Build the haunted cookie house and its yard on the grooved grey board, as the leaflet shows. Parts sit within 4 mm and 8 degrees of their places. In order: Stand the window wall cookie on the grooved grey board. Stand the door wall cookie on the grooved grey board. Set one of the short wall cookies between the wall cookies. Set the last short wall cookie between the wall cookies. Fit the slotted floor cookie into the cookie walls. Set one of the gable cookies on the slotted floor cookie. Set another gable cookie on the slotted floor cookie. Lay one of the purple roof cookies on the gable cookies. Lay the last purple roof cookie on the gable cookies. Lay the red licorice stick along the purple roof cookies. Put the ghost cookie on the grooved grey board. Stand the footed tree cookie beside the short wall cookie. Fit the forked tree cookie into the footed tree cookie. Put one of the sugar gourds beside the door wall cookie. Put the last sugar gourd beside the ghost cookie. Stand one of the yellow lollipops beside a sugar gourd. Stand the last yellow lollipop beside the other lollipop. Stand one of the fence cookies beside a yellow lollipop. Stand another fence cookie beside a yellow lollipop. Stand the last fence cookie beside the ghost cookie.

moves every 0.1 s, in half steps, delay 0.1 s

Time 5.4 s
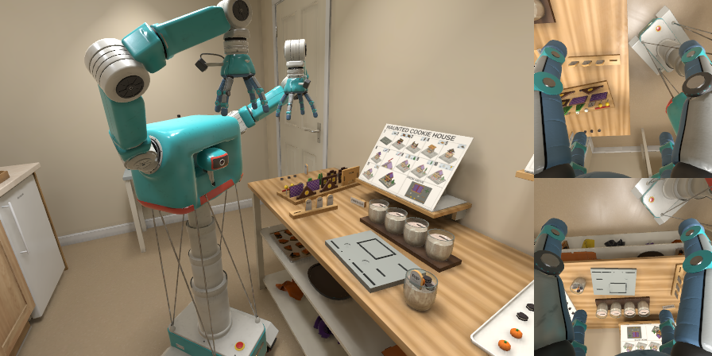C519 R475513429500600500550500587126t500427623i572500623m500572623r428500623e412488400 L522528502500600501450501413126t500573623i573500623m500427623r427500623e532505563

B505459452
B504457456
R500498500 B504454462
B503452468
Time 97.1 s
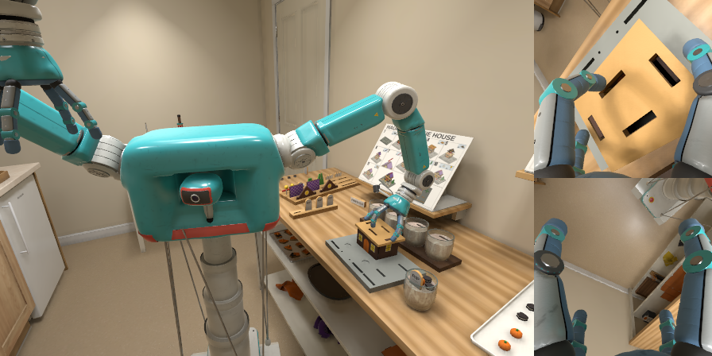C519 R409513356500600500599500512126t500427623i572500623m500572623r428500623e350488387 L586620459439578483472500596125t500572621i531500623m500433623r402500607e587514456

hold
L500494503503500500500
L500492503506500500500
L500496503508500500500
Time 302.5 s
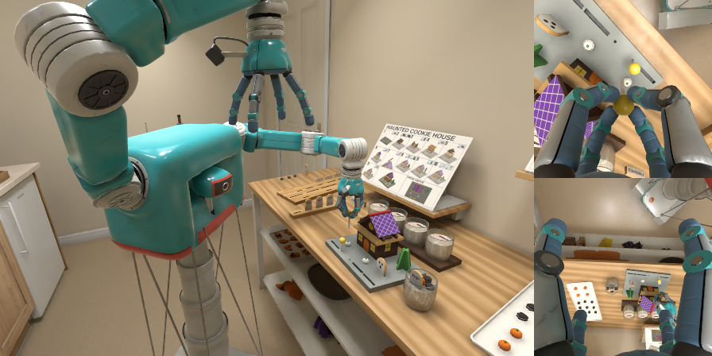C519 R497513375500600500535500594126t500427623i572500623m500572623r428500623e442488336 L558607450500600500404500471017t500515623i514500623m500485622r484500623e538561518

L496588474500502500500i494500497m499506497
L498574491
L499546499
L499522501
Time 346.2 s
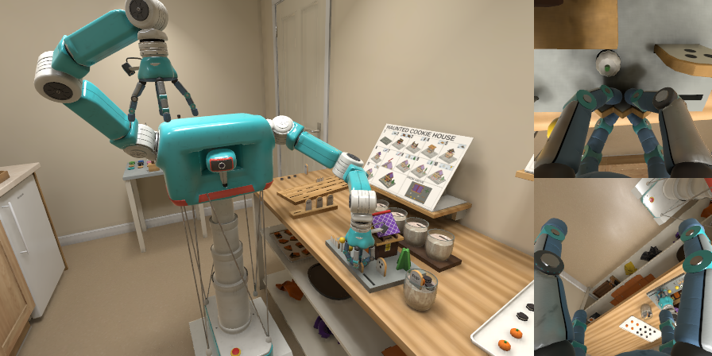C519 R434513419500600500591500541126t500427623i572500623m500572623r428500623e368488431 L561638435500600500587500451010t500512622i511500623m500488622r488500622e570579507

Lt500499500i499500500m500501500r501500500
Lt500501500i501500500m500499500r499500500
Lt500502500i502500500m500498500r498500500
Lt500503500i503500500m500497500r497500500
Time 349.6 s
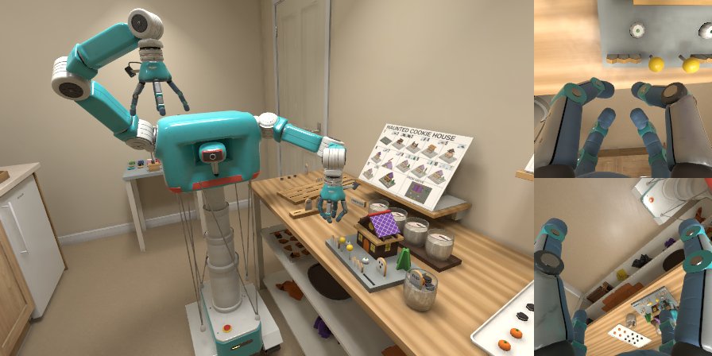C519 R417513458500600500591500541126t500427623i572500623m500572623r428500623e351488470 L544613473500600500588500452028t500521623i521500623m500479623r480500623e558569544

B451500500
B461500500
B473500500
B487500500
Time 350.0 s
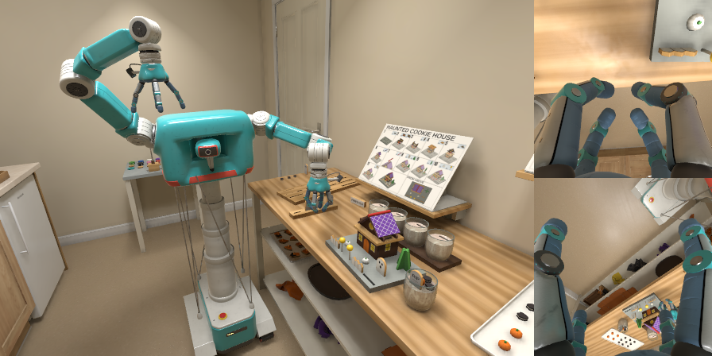C519 R410513474500600500591500541126t500427623i572500623m500572623r428500623e345488485 L537613489500600499588500452028t500521623i521500623m500479623r480500623e551569560

hold
hold
hold
hold
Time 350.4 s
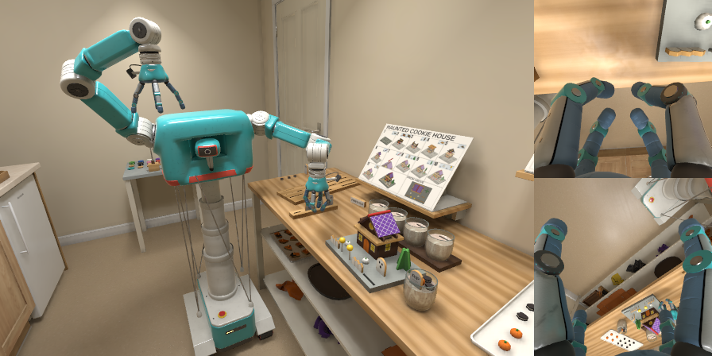C519 R410513474500600500591500541126t500427623i572500623m500572623r428500623e344488486 L537614489500600500588500452028t500521623i521500623m500479623r480500623e550569561

hold
hold
L505478509500502500500
L513460521500506500500
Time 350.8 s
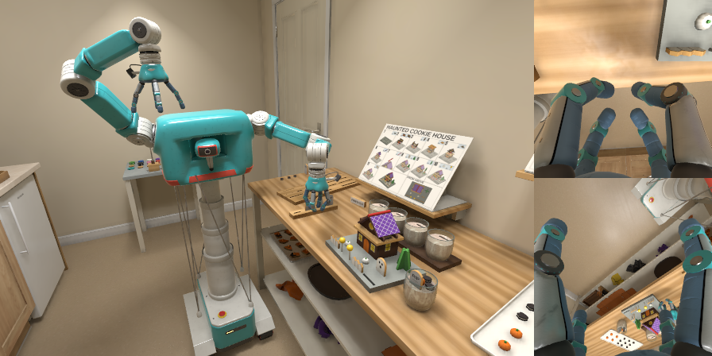C519 R410513474500600500591500541126t500427623i572500623m500572623r428500623e344488486 L538612490500600500587500451028t500521623i521500623m500479623r480500623e551568561

L533464549500514500500
L551484575500522500500
L562496593500526500500
L563500597499528499500
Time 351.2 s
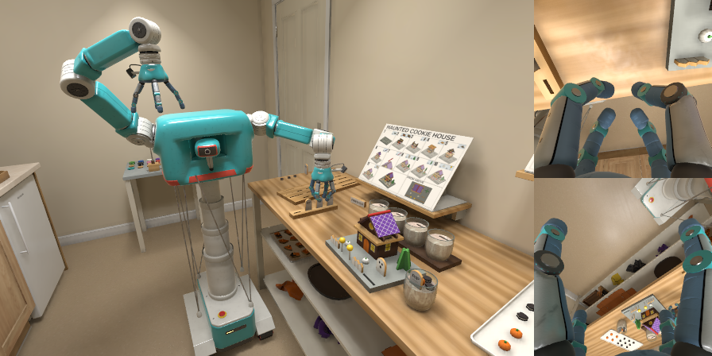C519 R410513474500600500591500541126t500427623i572500623m500572623r428500623e344488486 L547608504500600500579500439028t500521623i521500623m500479623r480500623e558564575

L557502597499528499500
L554502596500528500500
L553502601501528499500
L548502602501528499500
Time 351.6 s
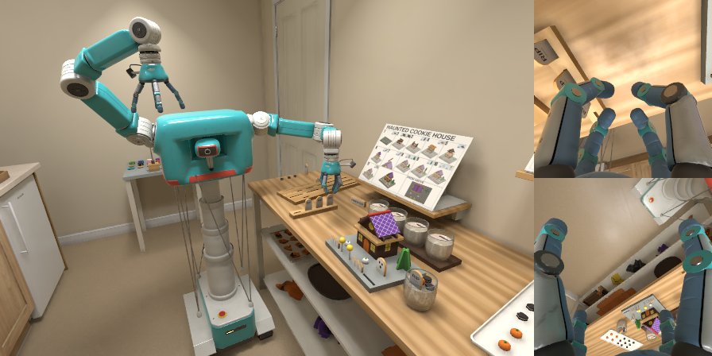C519 R410513474500600500591500541126t500427623i572500623m500572623r428500623e344488486 L560609525500600499565500424028t500521623i521500623m500479623r480500623e563558598

L542502604500528500500
L538502605500530500500
L535502608501530499500
L530502608500530500500
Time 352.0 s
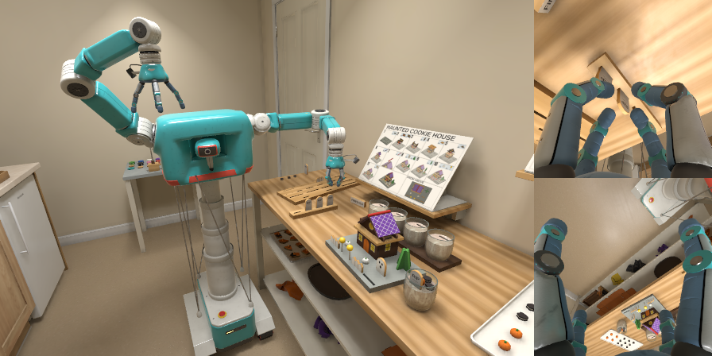C519 R410513474500600500591500541126t500427623i572500623m500572623r428500623e344488486 L568610548500600500547500412028t500521623i521500623m500479623r480500623e561542619

L521502607500530500500
L515504607501530499500
L515504610501530499500
L514502611500530500500
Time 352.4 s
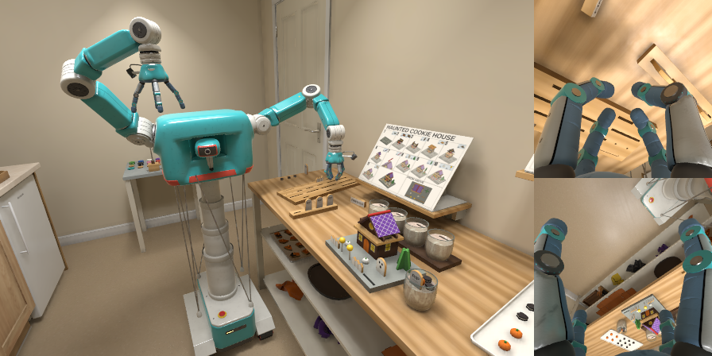C519 R410513474500600500591500541126t500427623i572500623m500572623r428500623e344488486 L572611571500600500527500404028t500521623i521500623m500479623r480500623e550512623

L508502614500530500500
L502502613500530500500
L497502613500530500500
L491502613501530499500
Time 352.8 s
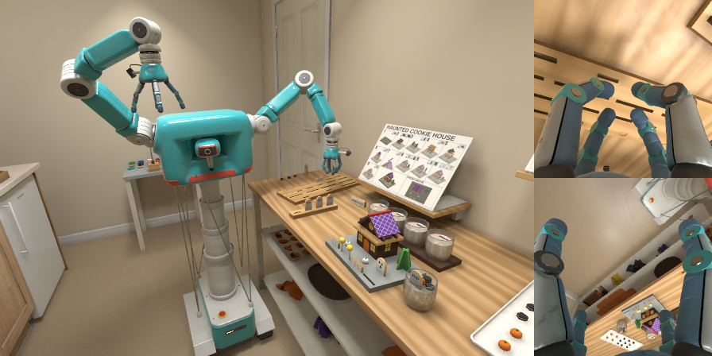C519 R410513474500600500591500541126t500427623i572500623m500572623r428500623e344488486 L573612596500600499506499400028t500521623i521500623m500479623r480500623e541500625

L485504613501528499500
L481506614503528500500
L480516609501528501500
L479532602500526500500
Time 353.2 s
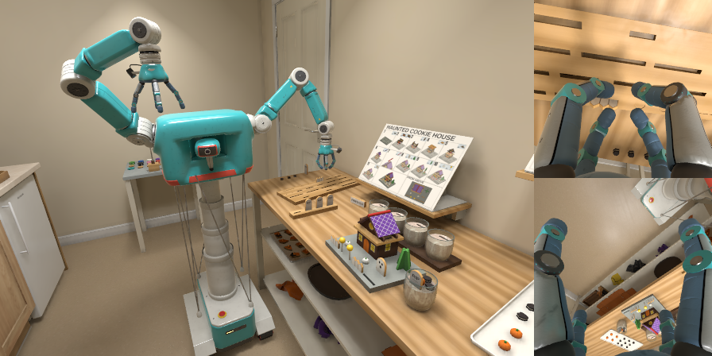C519 R410513474500600500591500541126t500427623i572500623m500572623r428500623e344488486 L569614619500600500486500401028t500521623i521500623m500479623r480500623e535498632

L483558580500520500500
L489576553503514500500
L494570529
L498550513
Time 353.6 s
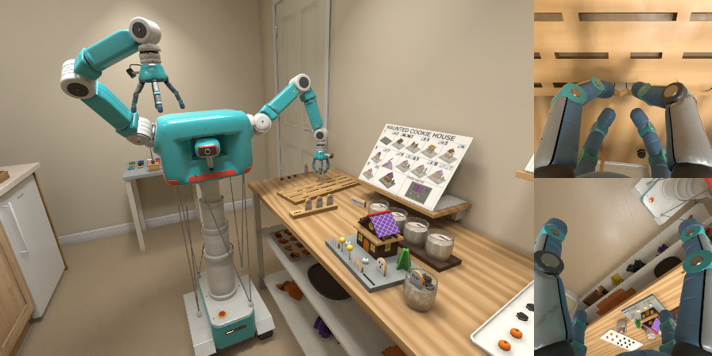C519 R410513474500600500591500541126t500427623i572500623m500572623r428500623e344488486 L566628631500600500475500403028t500521623i521500623m500479623r480500623e541506635

L498524504500500500500
hold
hold
hold
L497508505
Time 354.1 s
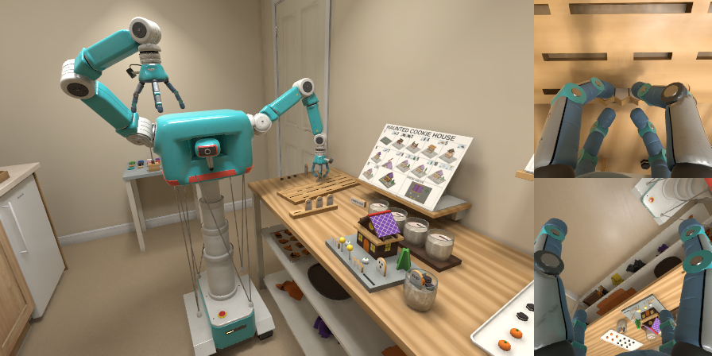C519 R410513474500600500591500541126t500427623i572500623m500572623r428500623e344488486 L566631632500600500475500403028t500521623i521500623m500479623r480500623e543509635

L497520511500498500500
L497526508
L500526503500498500500
L499516501
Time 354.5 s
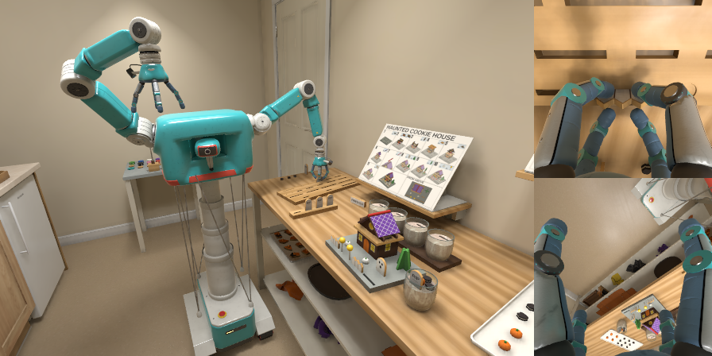C519 R410513474500600500591500541126t500427623i572500623m500572623r428500623e344488486 L566636633500600500476500403028t500521623i521500623m500479623r480500623e546513634

hold
hold
Lt500495500i496500500m500505500r503500501
Lt500494500i495500500r504500501
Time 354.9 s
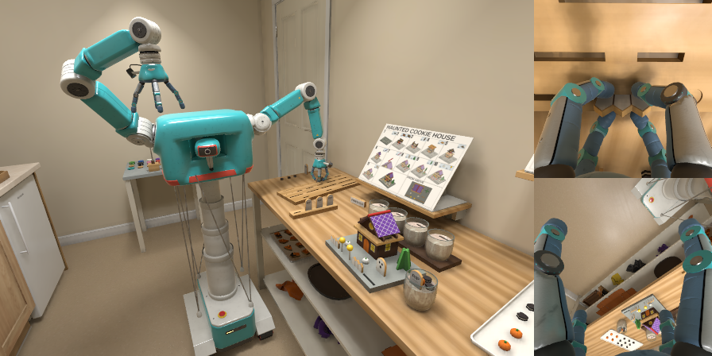C519 R410513474500600500591500541126t500427623i572500623m500572623r428500623e344488486 L565637633500600500476500403026t500520624i520500623m500480623r480500623e546514634

Lt500494500m500506500r504500500
Lt500494500i495500500m500506500r506500500
Lt500494500i495500500m500506500r506500500
Lt500494500i495500500m500506500r506500500
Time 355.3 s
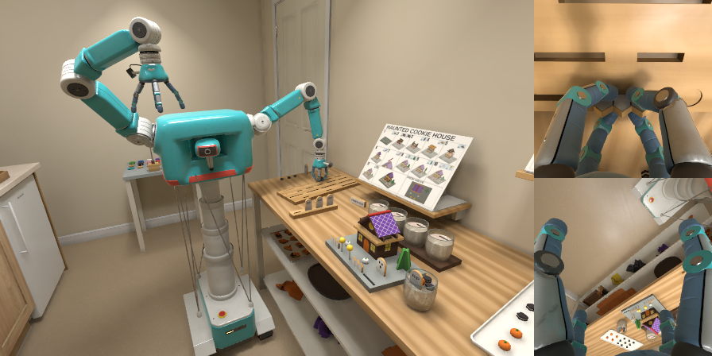C519 R410513474500600500591500541126t500427623i572500623m500572623r428500623e344488486 L565637633500600500476500403012t500512624i515500623m500486624r485500624e546514634

Lt500499499i495500500m500502499r506500499
Lr501500499
Lt500494497i495500497m500508496r507500496
Lt500492497i494500496m500510496r508500496
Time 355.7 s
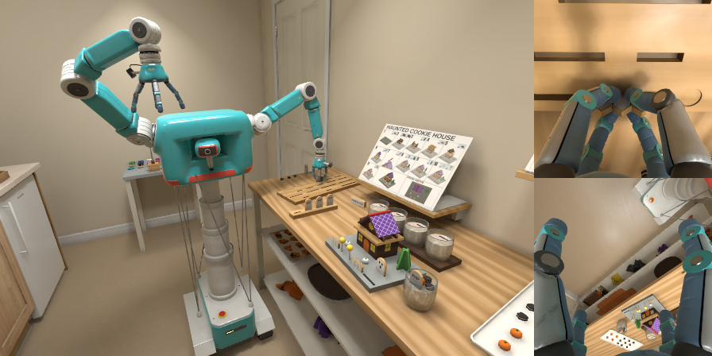C519 R410513474500600500591500541126t500427623i572500623m500572623r428500623e344488486 L565637633500600500476500403011t500512624i512500624m500487624r487500624e546514634

L500496500i494500496
L500486500
L499476501r508500496
L499472501
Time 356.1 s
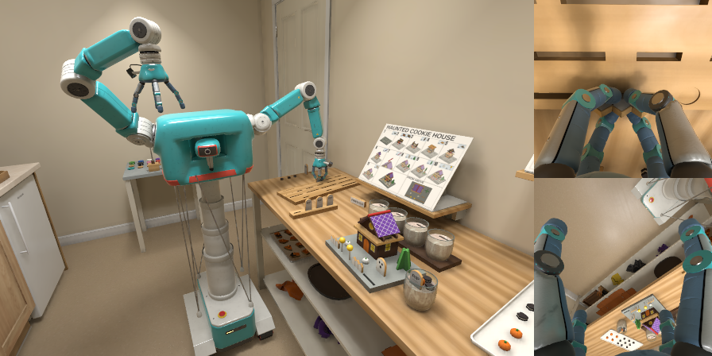C519 R410513474500600500591500541126t500427623i572500623m500572623r428500623e344488486 L566635633500600500476500403008t500510624i512500623m500488624r488500623e545512635

L499468501
L501452501
L501434501
L499416501
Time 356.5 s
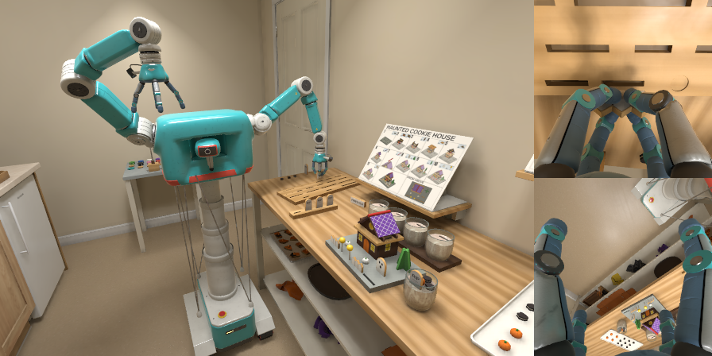C519 R410513474500600500591500541126t500427623i572500623m500572623r428500623e344488486 L566625633500600500476500403008t500510624i512500623m500488624r488500623e538504636

L499410501
L499426501
L499452501
L500476500
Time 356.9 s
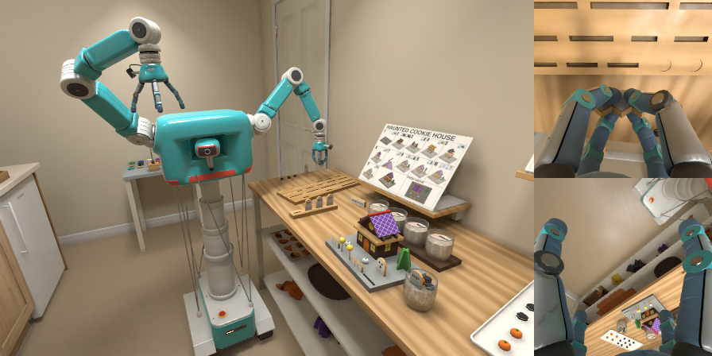C519 R410513474500600500591500541126t500427623i572500623m500572623r428500623e344488486 L565610633500600500476500403008t500510624i512500623m500488624r488500623e528495638

hold
hold
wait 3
L500498503
L500500503
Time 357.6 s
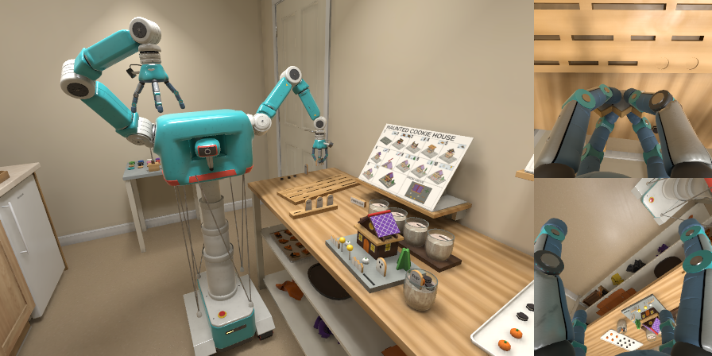C519 R410513474500600500591500541126t500427623i572500623m500572623r428500623e344488486 L565609633500600500476500403008t500510624i512500623m500488624r488500623e527495638

hold
L500498500
hold
hold
B505500500
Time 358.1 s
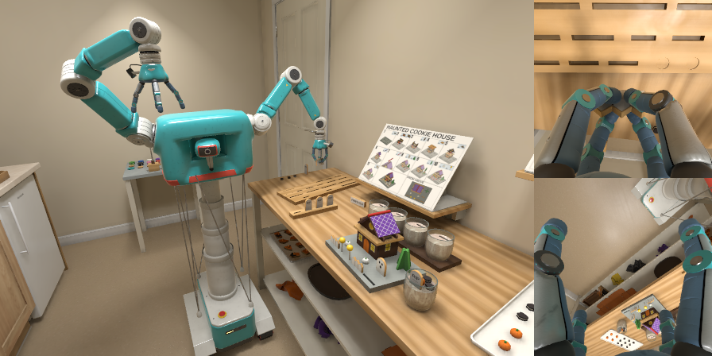C519 R410513474500600500591500541126t500427623i572500623m500572623r428500623e344488486 L566610634500600500476500403008t500510624i512500623m500488624r488500623e527495638

B515500500
B526500500
B536500500
B546500499
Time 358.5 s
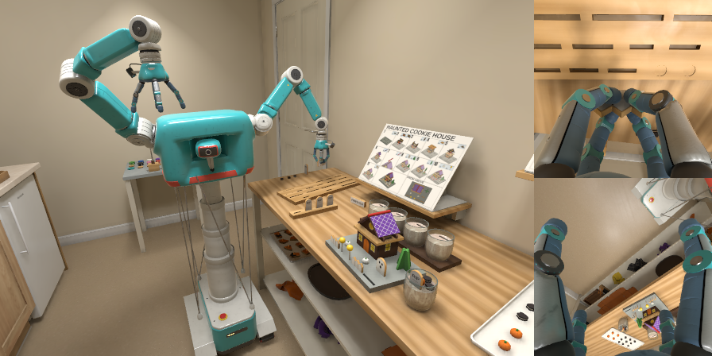C519 R413513467500600500591500541126t500427623i572500623m500572623r428500623e348488477 L569610626500600500476500403008t500510624i512500623m500488624r488500623e531495629

B554500499
B560500499
B564500499
B567500499
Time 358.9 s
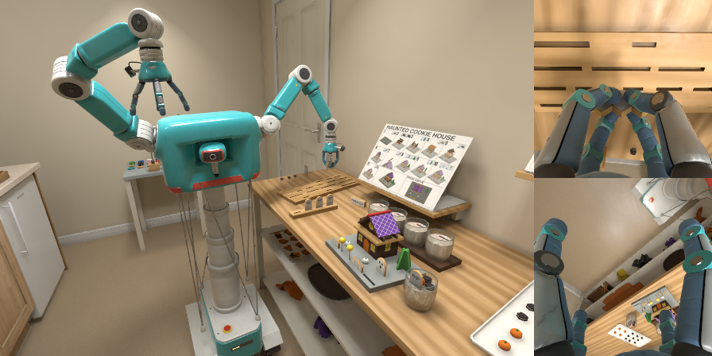C519 R423513445500600500591500541126t500427623i572500623m500572623r428500623e358488454 L578610604500600500476500403008t500510624i512500623m500488624r488500623e541495606

B567500498
B566500498
B563500498
B556499498
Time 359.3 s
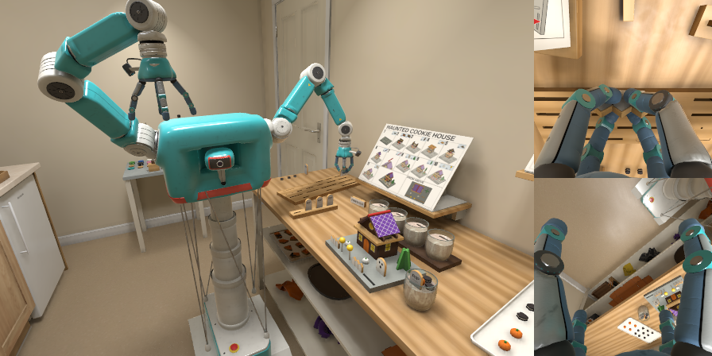C519 R434513418500600500591500541126t500427623i572500623m500572623r428500623e369488428 L590610578500600500476500403008t500510624i512500623m500488624r488500623e552495580

B549499499
Li495501498m499509496r507501497 B540499501
B530499503
B519499502
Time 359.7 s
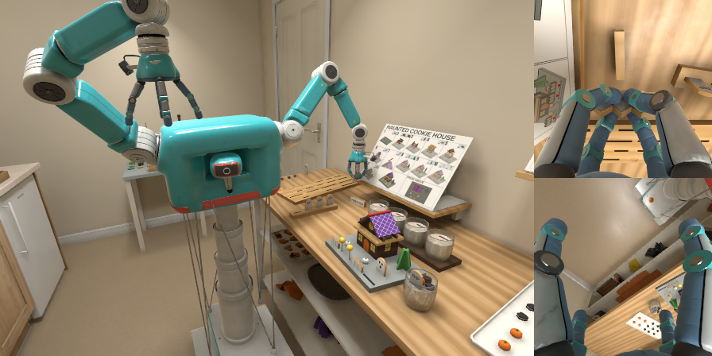C519 R441513400500600500592500540126t500427623i572500623m500572623r428500623e376488412 L598610559500600500475500403008t500510624i512500623m500488624r488500623e560495563

B509499502
hold
hold
hold
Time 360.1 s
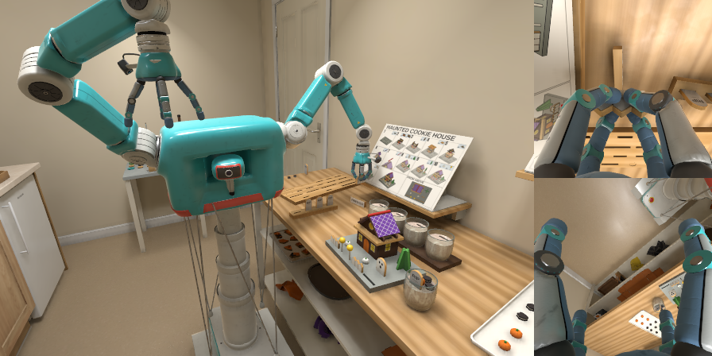C519 R443513398500600500592500540126t500427623i572500623m500572623r428500623e377488410 L599610556500600500475500403008t500510624i512500623m500489624r488500624e561495561

hold
hold
hold
hold
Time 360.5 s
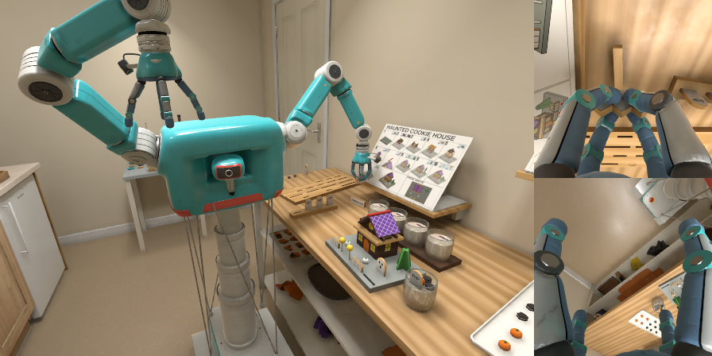C519 R443513397500600500592500540126t500427623i572500623m500572623r428500623e377488410 L599610556500600500476500403008t500510624i512500623m500489624r488500624e561495561

hold
Lm499509496r507501497
L500494500m499509496r507501497 B500500500
L502476496m499509496r507501497
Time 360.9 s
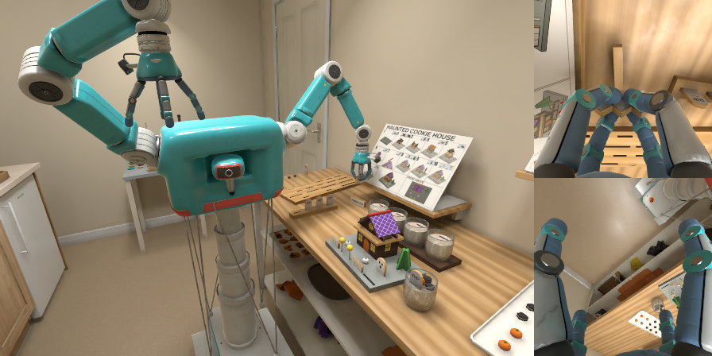C519 R443513397500600500592500540126t500427623i572500623m500572623r428500623e377488410 L599610556500600500476500403008t500510624i512500623m500489624r488500624e560495561

L508460485500496500500i495501497m499509495r507501496
L524460455500490500500
L540472424500482500500
L549488408500480500500
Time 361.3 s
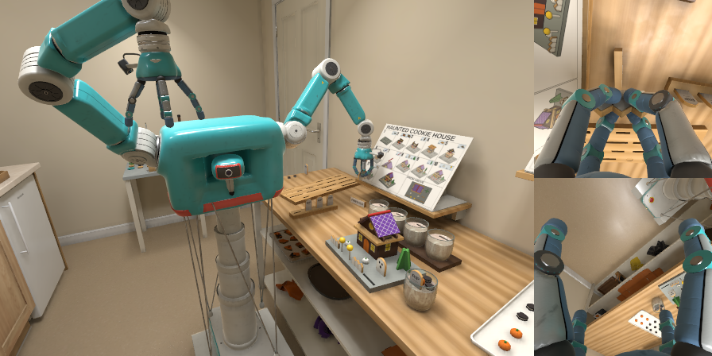C519 R443513398500600500592500540126t500427623i572500623m500572623r428500623e377488410 L603603549500600500481500402008t500510624i512500623m500489624r488500623e560492558

L551496404499478501500i495501498m499508496r507501497
L549496402499478501500
L549496402499478499500
L546498402499476499500
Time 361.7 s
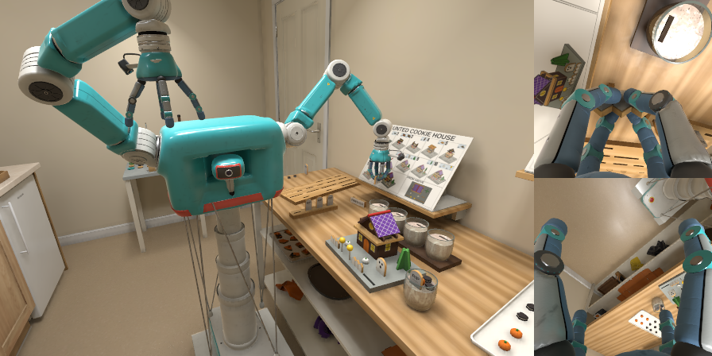C519 R443513398500600500592500540126t500427623i572500623m500572623r428500623e377488410 L614602528499600500497500400008t500510624i512500623m500489624r488500623e570497550

L544498399500476500500
L535496396500474500500
L528496394499474499500
L520496391497474500500
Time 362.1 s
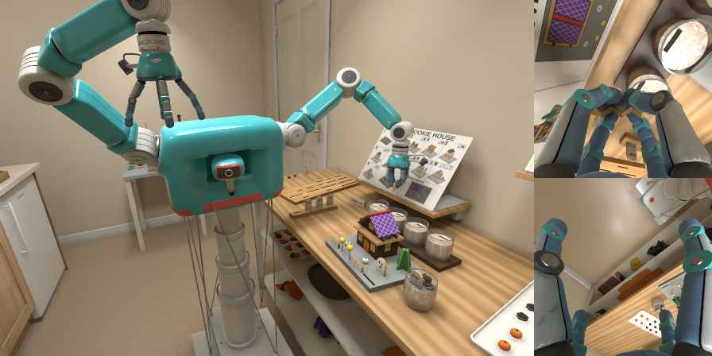C519 R443513397500600500592500540126t500427623i572500623m500572623r428500623e377488410 L623602507499600501515501401008t500510624i512500623m500489624r488500623e581508546

L510496391497472500500
L500496395499470499500e556654503
L492494395499468499500e547648474
L475494391499468499500e536618441
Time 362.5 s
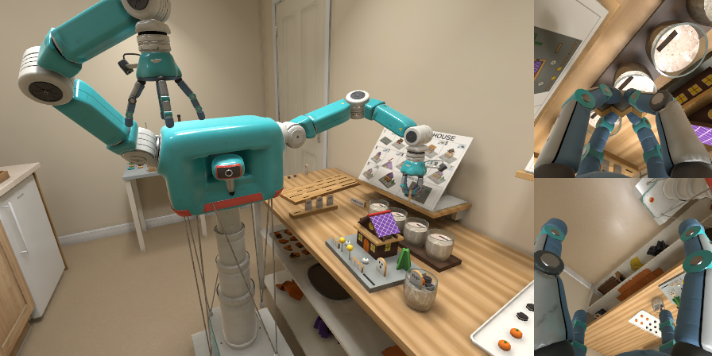C519 R443513398500600500592500540126t500427623i572500623m500572623r428500623e377488410 L624602483499600500535500406008t500510624i512500623m500489624r488500623e592537544

L462496395500470500500
L450498402500472500500
L441498408500472500500
L431498414500472500500
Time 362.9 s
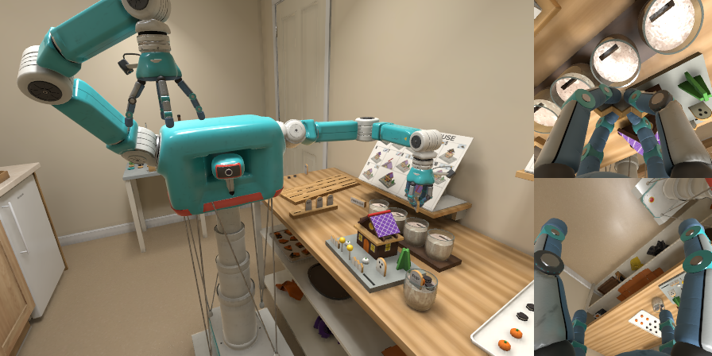C519 R443513397500600500592500540126t500427623i572500623m500572623r428500623e377488410 L616602461500600500554500416008t500510624i512500623m500489624r488500623e596552528

L425498419499474501500i495501498m499508496r507501497
L419498428499474501500i495501498m499508496r507501497
L415498432500474500500i495501498m499508496r507501497
L410496436500476500500i495501498m499508496r507501497
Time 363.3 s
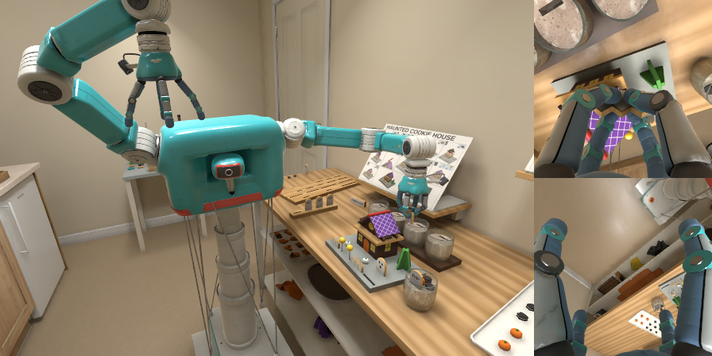C519 R443513397500600500592500540126t500427623i572500623m500572623r428500623e377488410 L599602443500600500570500428008t500510624i512500623m500489624r488500623e595559513

L409496437499478501500i495501498m499508496r507501497e488516433
L407498438499478501500i495501497m499508496r507501497e485506430
L407500441500478500500i495501497m499508496r507501497
L411512443500478500500i495501497m499508496r507501496e476510428
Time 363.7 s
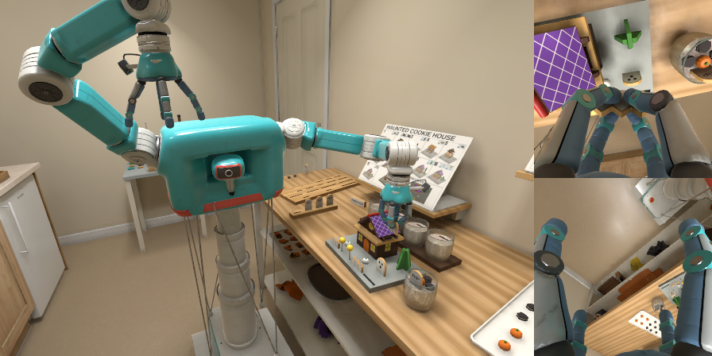C519 R443513397500600500592500540126t500427623i572500623m500572623r428500623e377488410 L580602430500600500581500441008t500510624i512500623m500489624r488500624e592561498

L419534449500480503500i495501498m499508496r507501497e474512435
L448564466499486501500i495501498m499508496r507501497e479526465
L475592484i495501498m499508496r507501497
L492604497500498500500i495501498m499508497r507501497
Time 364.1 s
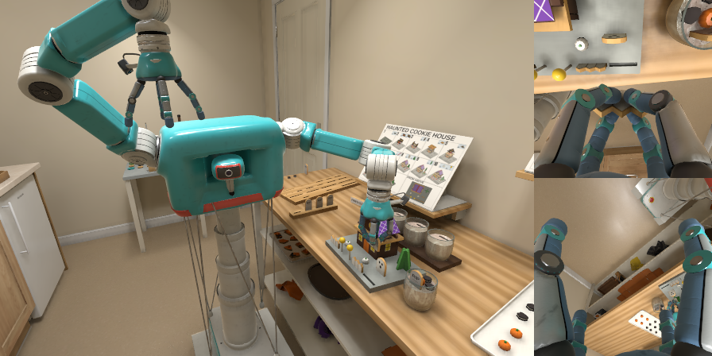C519 R443513397500600500592500540126t500427623i572500623m500572623r428500623e377488410 L566612420500600500587500451008t500510624i512500623m500489624r488500624e587567489

L497598500i495501498m499508497r507501497
L499576501i495501498m499508496r507501497
L500548503i495501498m499508496r507501497
L501522501i495501498m499508496r507501497
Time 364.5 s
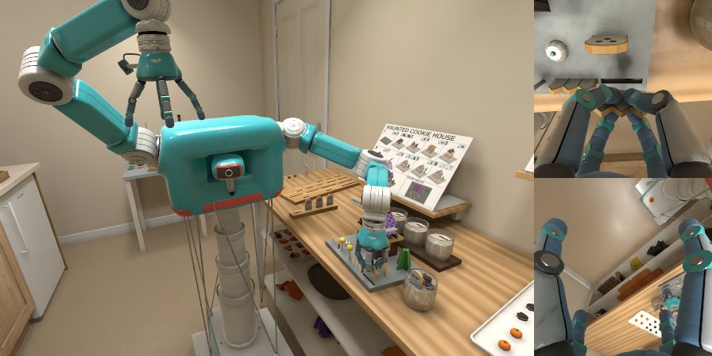C519 R443513397500600500592500540126t500427623i572500623m500572623r428500623e377488410 L565632420500600500587500451008t500510624i512500623m500489624r488500624e585574490

Li495502498m499508496r507502497
Li495502498m499508496r507502497
Li495502497m499508496r507502497
Li495502497m499508496r507502497
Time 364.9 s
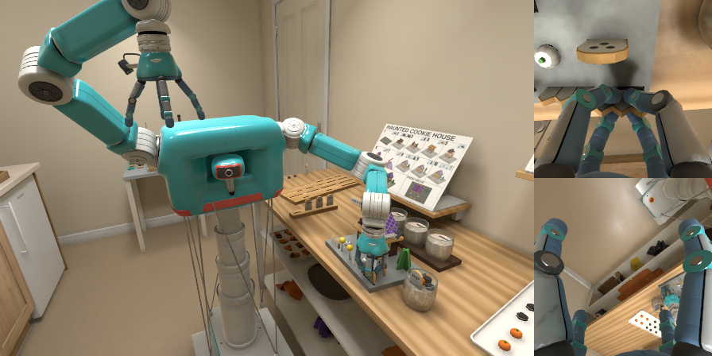C519 R443513397500600500592500540126t500427623i572500623m500572623r428500623e377488410 L565634420500600500587500451008t500510624i512500623m500489624r488500624e585575490

Li495502497m499508496r507502496
Li495502498m499508496r507502497
L499494501i495502498m499508496r507502497
Li495502498m499508496r507502497
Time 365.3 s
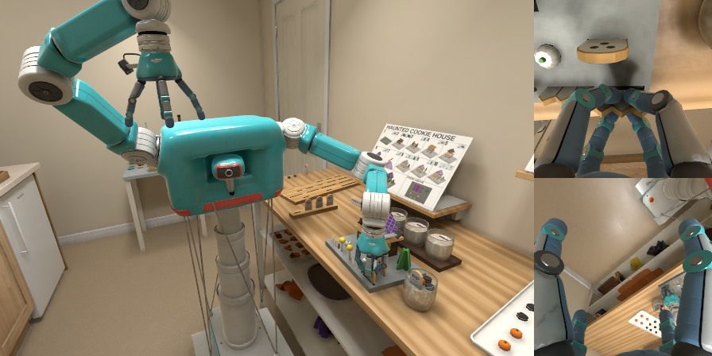C519 R443513397500600500592500540126t500427623i572500623m500572623r428500623e377488410 L565634420500600500587500451008t500510624i512500623m500489624r488500624e585575490

Li495502498m498508496r507502497
Li495502498m498508496r507502497
Li495502497m498508496r507502496
L501502501i495502497m498508496r507502496
L503508503i495502498m498508496r507502497
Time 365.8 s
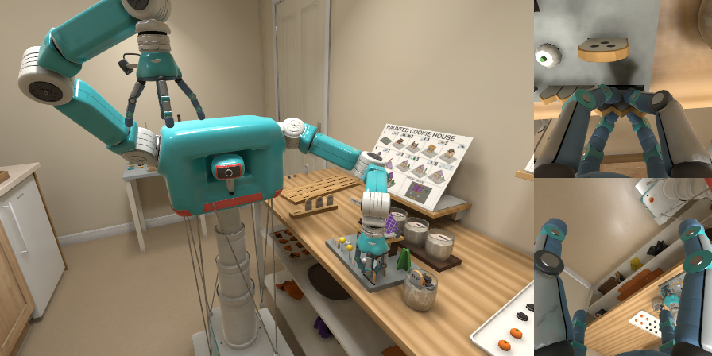C519 R443513397500600500592500540126t500427623i572500623m500572623r428500623e377488410 L565633420500600500587500451008t500510624i512500623m500489624r488500623e585575490

L501510504i495502498m498508496r507502497
L500508503i495502498m498508496r507502497
L499506501i495502498m498508496r507502497
Li495502498m498507497r507502497
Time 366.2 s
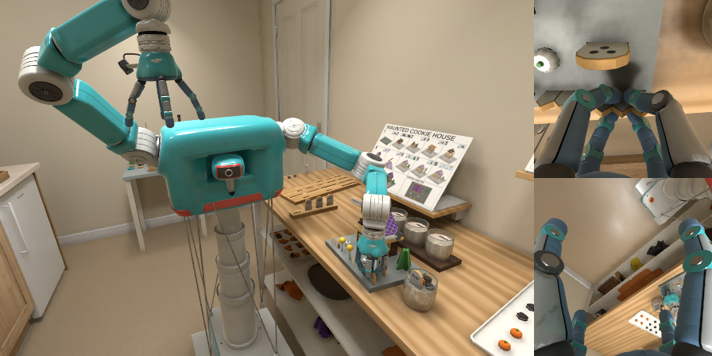C519 R443513397500600500592500540126t500427623i572500623m500572623r428500623e377488410 L565635420500600500587500451008t500511624i512500623m500489624r488500624e584576490

Li495502498m498507497r508502497
Li496502497m498507496r508502496
Li496502497m498508496r507502496
L500502503i496502498m498508496r507502496
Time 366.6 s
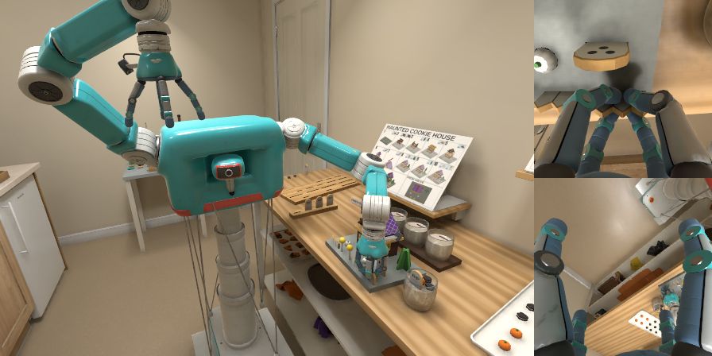C519 R443513397500600500592500540126t500427623i572500623m500572623r428500623e377488410 L565636420500600500587500451008t500511624i512500622m500489624r488500624e584576490

L500508503i496502499m498507497r507502497
L500510503i496502499m498507497r507502497
Lt500493496i495502498m498507496r507502497
Li495502498m498508497r507502497
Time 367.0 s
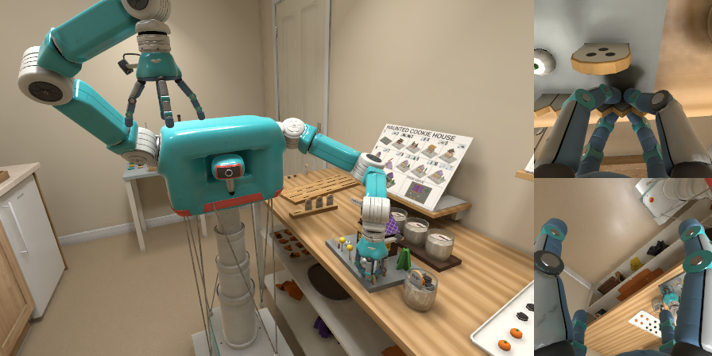C519 R443513397500600500592500540126t500427623i572500623m500572623r428500623e377488410 L565638420500600500587500451009t500511624i512500623m500488624r488500623e584577490

Li495502498m498508497r507502497
Li496502498m498508497r507502497
Lt500497499i498501499m499504498r504501499
Lt500500501i500500499m500500499r501500500
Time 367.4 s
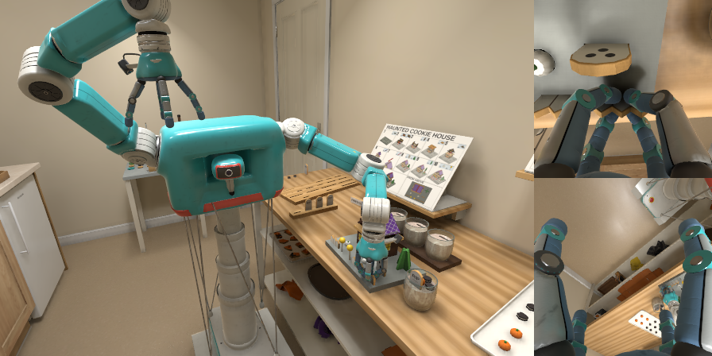C519 R443513397500600500592500540126t500427623i572500623m500572623r428500623e377488410 L565638420500600500587500451008t500510624i512500623m500488624r488500624e584577490

Lt500501500i501500500m500498500r499500500
Lt500503500i503500500m500497500r497500500
Lt500504499i504500500m500496500r496500499
L499498501t500509499i509500500m500492499r492500499
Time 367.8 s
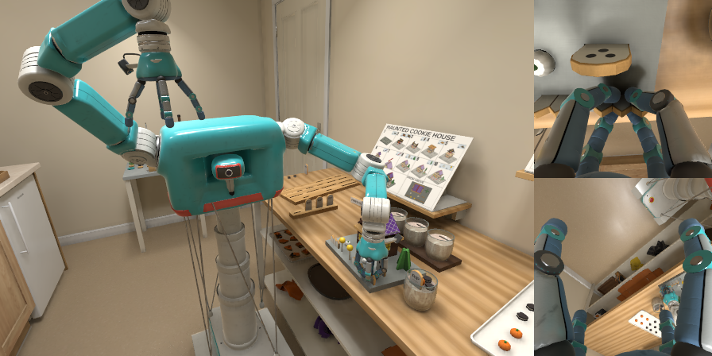C519 R443513397500600500592500540126t500427623i572500623m500572623r428500623e377488410 L565638420500600500587500451014t500513624i514500623m500486624r486500624e584577490

L499498501i507500500
Li504500500r495500500
Lt500501500m500498500r498500500
hold
